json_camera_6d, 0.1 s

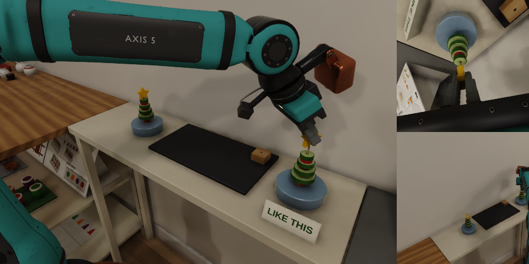R 231 9 525, 56 66 50, -20 -47 86, 11. Camera 429, -3 -87 -49
{"arm": {"position": [0.231, 0.009, 0.525], "rotation": [-0.806, 0.578, 0.128, -0.205, -0.475, 0.856], "gripper": 0.011}}

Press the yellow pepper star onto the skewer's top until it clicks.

{"arm": {"position": [0.231, 0.014, 0.529], "rotation": [-0.806, 0.578, 0.128, -0.205, -0.475, 0.856], "gripper": 0.000}}
